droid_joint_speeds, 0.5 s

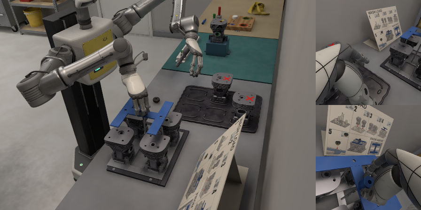R joints 84 72 -54 103 -112 101 -103, 615 -294 221, 0 1 -100, 83 -55 -1, 21, tips 16 33 133, 25 70 135, 7 70 135, -11 65 131. L joints 117 72 -114 126 90 -16 72, 591 81 203, -20 -54 -82, -94 35 0, 104, tips 9 10 133, 24 -110 136, 6 -112 136, -11 -112 132. Torso joints 624. Base. Camera 1187 -965 885, -48 65 -59, 83 55 -6

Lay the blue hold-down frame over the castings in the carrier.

[-0.03, -0.01, -0.03, 0.04, -0.05, -0.01, 0.05, 0.95, 0.000, 0.000, 0.000, 0.000, 0.003, 0.002, 0.000, 0.000, 0.000, 0.000, 0.000, 0.000, 0.00, 0.00, 0.00, 0.00, 0.00, 0.00, 0.00, 0.00, 0.000, 0.000, 0.000, 0.000, 0.000, 0.000, 0.000, 0.000, 0.000, 0.000, 0.000, 0.000, 0.000, 0.000, 0.000, 0.000]
